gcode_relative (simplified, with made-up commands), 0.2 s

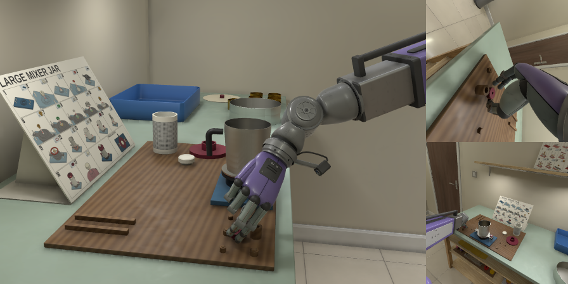R 679 241 36, 51 -10 -86, 20 98 0, 39, tips 15 21 122, 24 75 123, 6 74 123, -9 31 78, -18 33 70. Base. Camera 707 933 406, 3 -95 -30, -100 -4 2

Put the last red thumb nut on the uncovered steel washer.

G91 G1 X0.2 Y-0.2 Z-6.3 A0.0 B0.0 C0.0 S38.7
